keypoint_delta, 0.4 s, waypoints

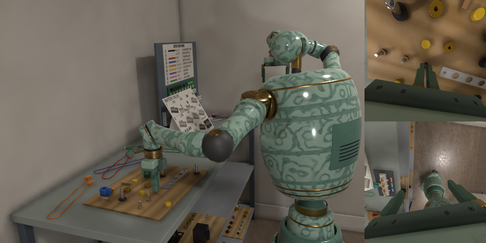R 477 205 1669, 0 100 0, 100 0 -4, 110. L -128 500 1075, -1 100 1, 35 -1 94, 7. Base. Camera 537, -1 23 97, 100 6 0

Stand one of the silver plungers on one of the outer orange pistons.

R500500500 L500496499498501494502500507 B500500500
